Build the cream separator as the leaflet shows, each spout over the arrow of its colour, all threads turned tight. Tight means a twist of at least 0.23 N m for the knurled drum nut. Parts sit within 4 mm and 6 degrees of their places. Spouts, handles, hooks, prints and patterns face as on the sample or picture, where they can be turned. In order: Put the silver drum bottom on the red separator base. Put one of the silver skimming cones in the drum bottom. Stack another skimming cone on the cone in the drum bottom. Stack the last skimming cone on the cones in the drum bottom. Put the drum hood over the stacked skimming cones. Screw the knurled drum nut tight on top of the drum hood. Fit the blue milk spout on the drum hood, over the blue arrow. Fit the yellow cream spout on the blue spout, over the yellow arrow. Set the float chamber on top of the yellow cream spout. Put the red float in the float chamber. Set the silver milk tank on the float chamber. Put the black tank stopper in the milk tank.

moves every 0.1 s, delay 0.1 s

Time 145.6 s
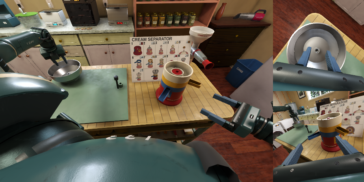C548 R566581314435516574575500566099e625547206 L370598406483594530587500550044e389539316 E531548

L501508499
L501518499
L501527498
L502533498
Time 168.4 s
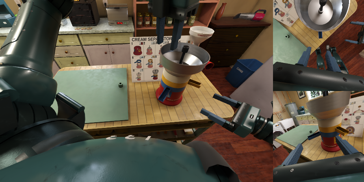C548 R566581314435516574575500566099e625547205 L519535333512599509561500421044e443507339 E531548

hold
hold
hold
hold
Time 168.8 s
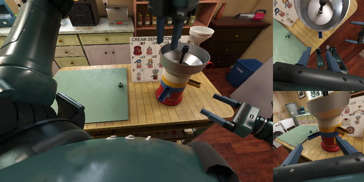C548 R566581314435516574575500566099e625547205 L519535333512599509561500421044e443507339 E531548

hold
hold
hold
hold
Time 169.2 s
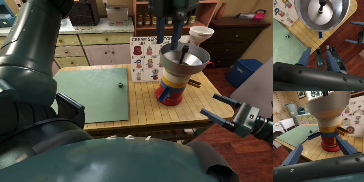C548 R566581314435516574575500566099e625547205 L519535333512599509561500421044e443507339 E531548

done
